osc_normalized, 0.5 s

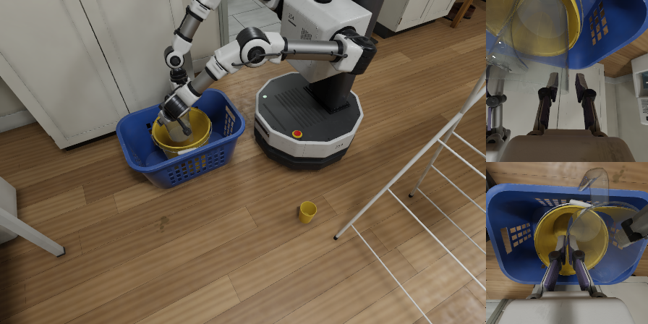R 621 -69 433, 2 20 -98, 100 9 4, 3. L 728 -43 434, 20 -61 -76, 93 36 -4, 30. Camera 825 841 1254, -28 -53 -80, -89 46 0

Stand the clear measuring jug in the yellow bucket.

[-0.007, -0.022, 0.003, -0.007, -0.005, -0.014, 1.00, -0.070, 0.208, 0.265, 0.000, 0.000, 0.000, 0.38]
